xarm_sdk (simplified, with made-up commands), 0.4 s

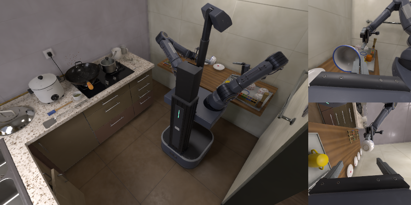R 424 -101 936, 5 97 -25, 7 25 97, 104. L 387 118 937, 24 -96 -14, -97 -25 -1, 3. Base. Camera -914 -439 1782, 49 50 -72, 69 -73 -3
right.set_servo_cartesian([424.1, -100.6, 936.2, 104.6, -3.0, 176.2])
right.set_gripper_position(802)
left.set_servo_cartesian([387.2, 118.3, 936.6, -176.9, -82.0, -78.9])
left.set_gripper_position(22)
base.move(0.0, 0.0, 0.0)

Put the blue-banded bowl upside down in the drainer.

right.set_servo_cartesian([422.5, -41.0, 937.8, 91.9, -0.5, 179.4])
left.set_servo_cartesian([378.9, 70.7, 940.4, -161.7, -89.7, -95.6])
left.set_gripper_position(0)
base.move(-0.2, 0.1, 0.0)
